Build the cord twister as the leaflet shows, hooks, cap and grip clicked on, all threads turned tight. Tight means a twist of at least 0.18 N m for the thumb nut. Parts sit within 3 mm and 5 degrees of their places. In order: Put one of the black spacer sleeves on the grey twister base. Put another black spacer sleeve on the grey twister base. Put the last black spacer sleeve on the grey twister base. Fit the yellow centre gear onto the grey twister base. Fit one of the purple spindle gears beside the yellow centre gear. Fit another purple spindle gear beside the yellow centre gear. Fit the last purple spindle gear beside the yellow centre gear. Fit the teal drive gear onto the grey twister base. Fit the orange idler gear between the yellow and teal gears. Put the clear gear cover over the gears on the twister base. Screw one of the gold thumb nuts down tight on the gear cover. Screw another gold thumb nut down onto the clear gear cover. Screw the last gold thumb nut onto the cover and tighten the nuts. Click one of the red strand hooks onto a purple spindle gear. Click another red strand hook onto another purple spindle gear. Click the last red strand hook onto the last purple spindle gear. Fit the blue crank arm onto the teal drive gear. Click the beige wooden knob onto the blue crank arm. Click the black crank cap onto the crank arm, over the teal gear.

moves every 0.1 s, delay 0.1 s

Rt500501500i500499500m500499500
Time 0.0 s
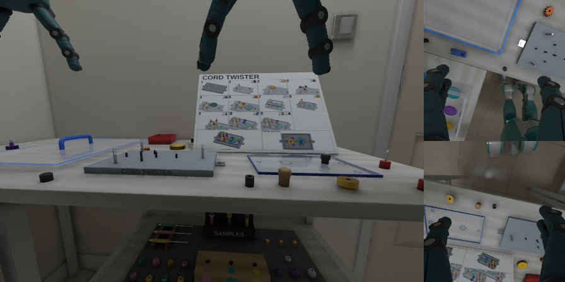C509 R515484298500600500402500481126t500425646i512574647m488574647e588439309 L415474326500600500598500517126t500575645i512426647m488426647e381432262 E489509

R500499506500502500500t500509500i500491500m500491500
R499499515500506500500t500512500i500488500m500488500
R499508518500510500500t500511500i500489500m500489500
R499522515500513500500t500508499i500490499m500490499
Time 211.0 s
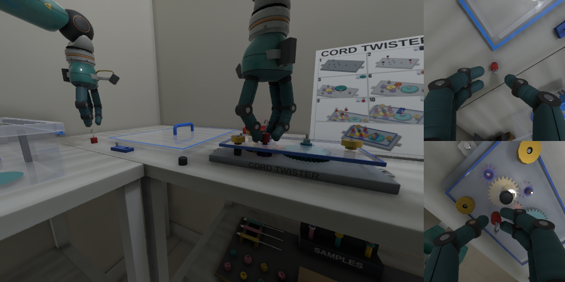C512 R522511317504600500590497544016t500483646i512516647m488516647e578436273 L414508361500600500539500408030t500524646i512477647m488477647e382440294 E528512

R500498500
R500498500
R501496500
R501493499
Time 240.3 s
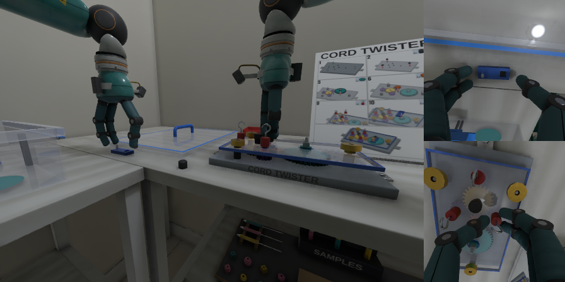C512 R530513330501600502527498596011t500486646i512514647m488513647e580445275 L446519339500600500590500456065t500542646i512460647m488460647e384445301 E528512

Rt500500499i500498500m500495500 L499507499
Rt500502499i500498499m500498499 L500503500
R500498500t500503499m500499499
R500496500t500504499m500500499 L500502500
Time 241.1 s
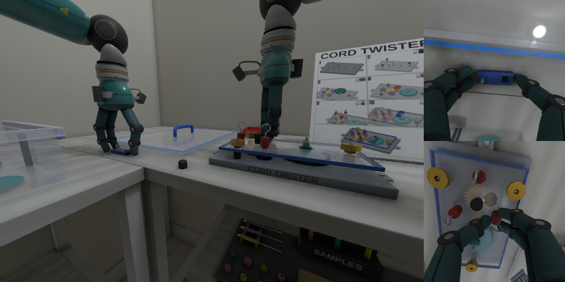C512 R530511330501600502527498596007t500488646i512513647m488511647e580444275 L446522339499600500590501456065t500542646i512460646m488460646e384445302 E528512

Li500499501
hold
Lt500496500i500504501m500504501
L500501500t500495500i500505500m500505500
L500500500t500495500
Lt500495500i500505500m500505500
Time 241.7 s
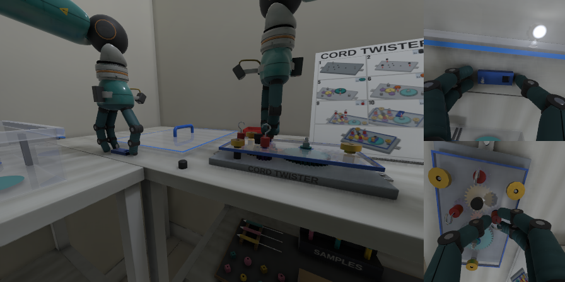C512 R530511330501600502527498596007t500488646i512513647m488511647e580444275 L446522339499600500590501456061t500539646i512461647m488461647e384445302 E528512

Lt500495500i500505500m500505500
Lt500495500i500505500m500505500
Lt500495500i500505500m500505500
L499500497500505500500t500500499i500505500m500500499
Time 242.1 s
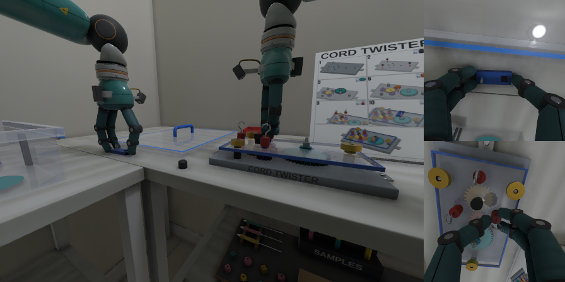C512 R530511330501600502527498596007t500488646i512513647m488511647e580443275 L446522339500600500590500456051t500534646i512465647m488466647e384445301 E528512

L498500495500511500500t500497499i500501500m500502500
L497500494500519500500t500493498i500503499m500504499
L497500495500526499500t500489498i500505499m500507499
L498500496500531499500i500507499
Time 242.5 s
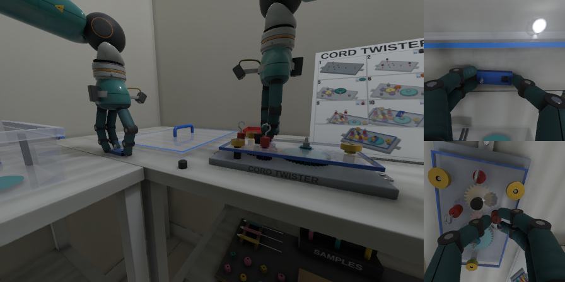C512 R530511330501600502527498596007t500488646i512513647m488511647e580443275 L445522338499600500582501443051t500534645i512466647m488466647e384444300 E528512

L498500497500534500500m500508499
L499500499500535500500
L500500500500535500500
L500500500500532500500
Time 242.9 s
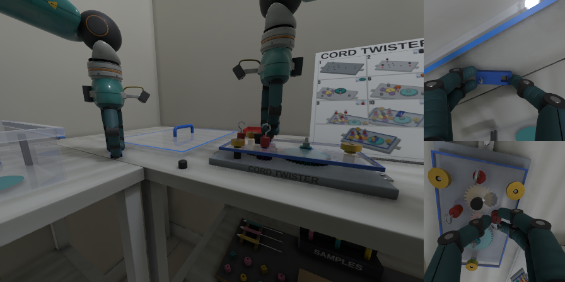C512 R530511330501600502527498596007t500488646i512513647m488511647e580443275 L444522336500600500546500411049t500532645i512466647m488467647e383443298 E528512

L500500500500529500500
L500500500500523500500
L500500500500515500500
L500501500500507500500
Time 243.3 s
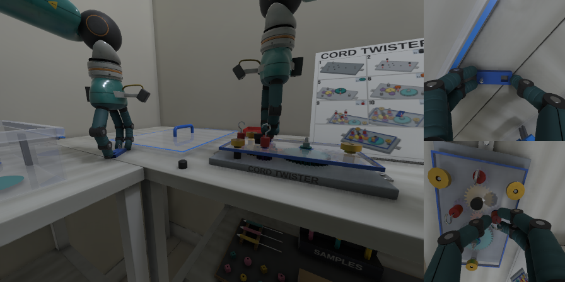C512 R530511330501600502527498596007t500488646i512513647m488511647e580443275 L444522336500600500505500400049t500532645i512467647m488467647e383443298 E528512

hold
hold
R500502500t500502499 L500500500500500500500t500493499i500505499m500505499
R500504500t500501500i500499500 Lt500498500i500502500m500502500
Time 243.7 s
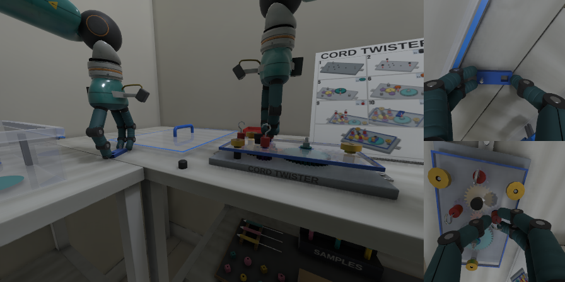C512 R530511330501600502527498596007t500488646i512513647m488511647e580443275 L444522336500600500499500400049t500532645i512467647m488467647e383443299 E528512

R500503500t500499500i500501500m500501500 Lt500501500i500499500m500499500
R500500500t500497500i500502500m500503500 L500500500t500502500i500498500m500498500
Rt500496500i500504500m500504500 L500499500t500503500i500496500m500497500
R500498500t500495500i500505500m500505500 L500497500t500504500i500495500m500496500
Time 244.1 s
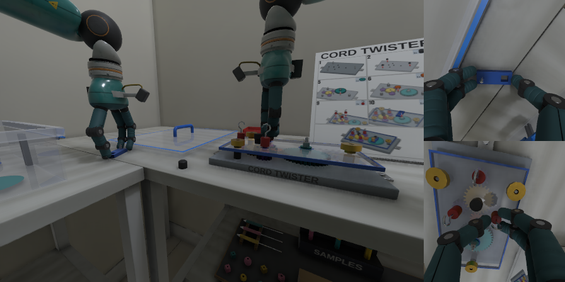C512 R530511330501600502527498596010t500486646i512514647m488513647e580444275 L444522336500600500499500400052t500534645i512465647m488465647e383443298 E528512

R500493500t500492500i500507500m500508500 L500492500t500505500i500496500m500496500
R500486500 L500487501i500498500
R501476499e499486495 L501478503500498500500e498502498
R504470495e502483493 L503471507499496500500
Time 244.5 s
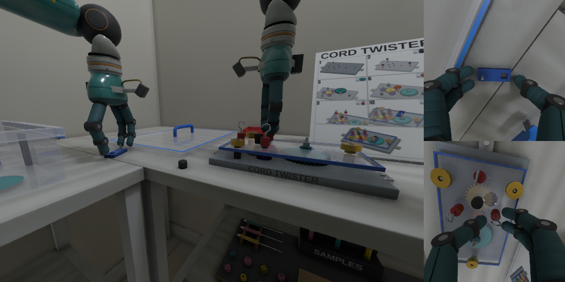C512 R530508330501600502527498596024t500479646i512520647m488519647e580443274 L444518336500600500499500400060t500539645i512461647m488462647e383442298 E528512

R514474482e518481484 L508473514499495500500t500501500
R525483468 L511481520500495500500
R532492460 L510493520500495500500
R533497457 L507501516500495500500
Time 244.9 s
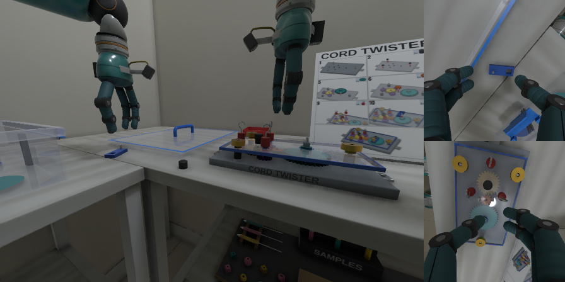C512 R535498323501600502527497596027t500477646i512521647m488521647e587435268 L447508342500600500505500400061t500540645i512461647m488461647e384445302 E528512

R533500457 L504503508
R533500458499501501500e537497464
R533500457e534497461 L500500500
R533501457498500500500e532499459
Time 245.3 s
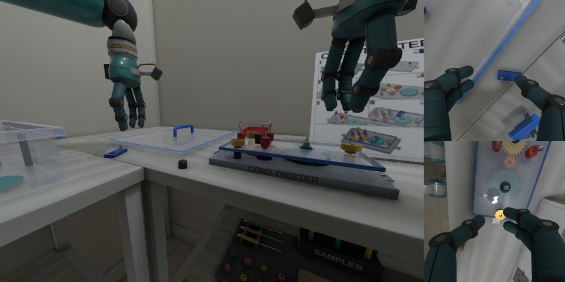C512 R549497304501600502528497596027t500477646i512521647m488521647e604433253 L449508346500600499510499400062t500540645i512461647m488461647e386447305 E528512

R534504457e530502457
R533508459e528506456
R531515460e526510456
R529522463499500500500e522513459
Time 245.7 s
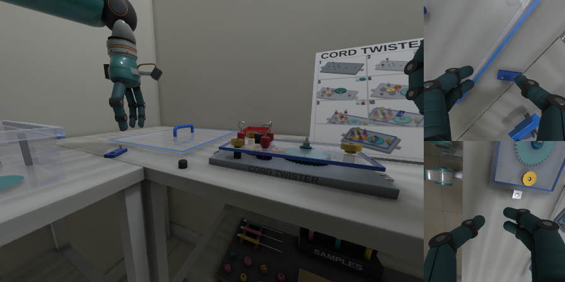C512 R564499286500600502528498596027t500477646i512521647m488521647e618434234 L449508346500600499510499400062t500540645i512461647m488461647e386446305 E528512

R524525470
R518526477499500500500
R511522485
R507515492499500500500
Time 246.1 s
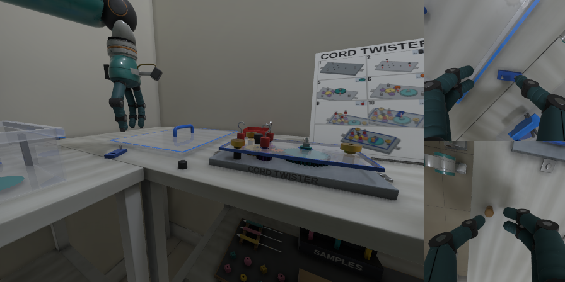C512 R574509272500600501528499596027t500477646i512521647m488521647e625440219 L449508346500600500510500400062t500540645i512461647m488461647e386447305 E528512

R503508496
hold
hold
hold
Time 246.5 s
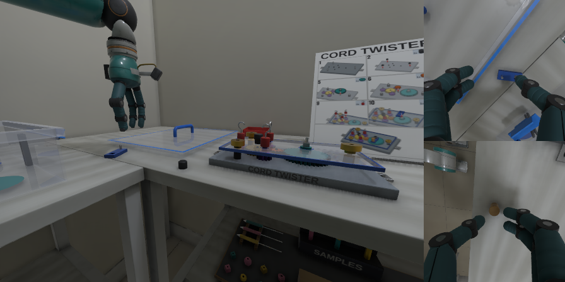C512 R575513270500600500528500596027t500477646i512521647m488521647e626442217 L449508346500600500510500400062t500540645i512461647m488461647e386447305 E528512

Lt500502501i500498501m500498501
Lt500511503i500489502m500489502
Lt500519503i500477502m500477502
Lt500528500i500474500m500471500
Lt500524498i500475498m500475498
Lt500517497
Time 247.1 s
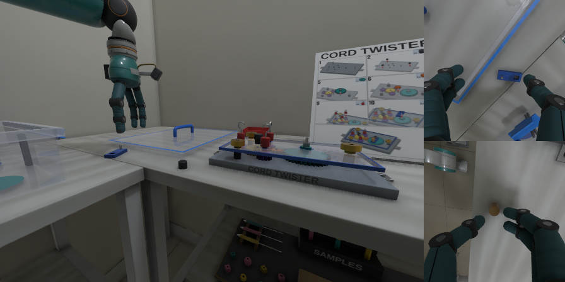C512 R575513270500600500528500596027t500477646i512521647m488521647e626442217 L449508346500600500510500400100t500558649i512441649m488441649e386447305 E528512

Li500492498
hold
hold
L498498495500489500500t500492500i500508500m500508500
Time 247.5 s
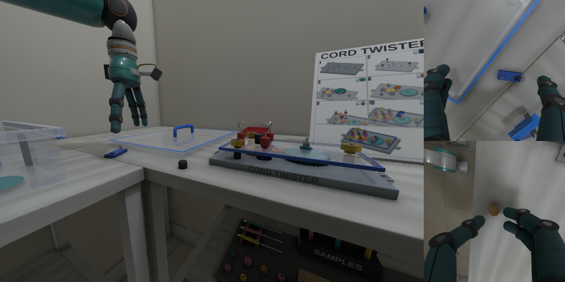C512 R575513270500600500528500596027t500477646i512521647m488521647e626442217 L449508346500600500510500400126t500575646i512426647m488427647e386447305 E528512

L495496490500476500500t500488500i500512500m500512500
L494497487500464501500t500489500i500511500
L494500486500456501500t500491499i500510499m500509499
L495504487500452500500t500493499i500511499m500510499
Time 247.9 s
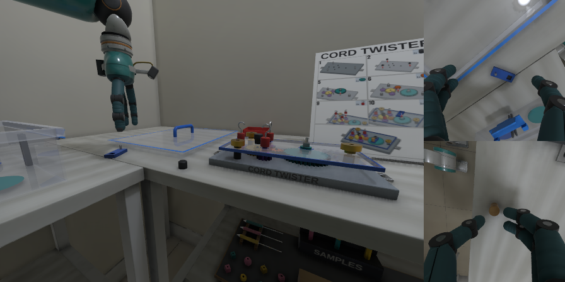C512 R575513270500600500528500596027t500477646i512521647m488521647e626442217 L447507343500600500540500408110t500565646i512437647m488437647e385445302 E528512

L495507489500451500500t500494500i500511500m500510500
L496510491499451500500t500494500i500512500m500511500e497499493
L496512492500452500500t500493500i500513496m500512498e497500494
L497513494500460501500t500492500i500512492m500511495
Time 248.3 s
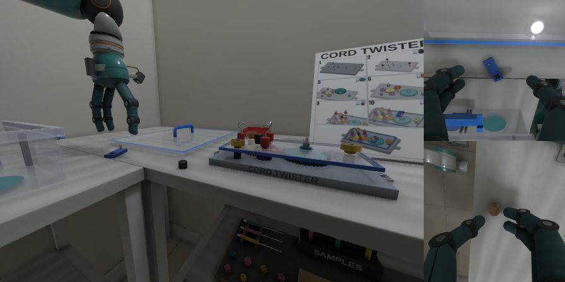C512 R575513270500600500528500596027t500477646i512521647m488521647e626442217 L445510338500600500590500457091t500557646i512450647m488449647e383442298 E528512

L498513495500470501500t500492500i500513485m500512488
L499509497500484500500t500492498i500512488m500512486
L499503499500494500500t500491495i500511492m500511489
Lt500491491i500509497m500511494
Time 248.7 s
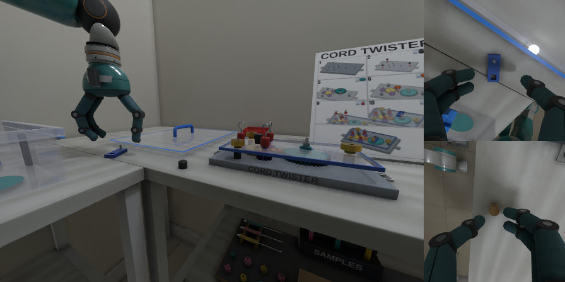C512 R575513270500600500528500596027t500477646i512521647m488521647e626442217 L444515336500600500600500500064t500547645i512467633m488465636e382442297 E528512

Lt500490488i500503499m500503498
Lt500489489i500503500m500505500
Lt500491492m500503500
Lt500493496
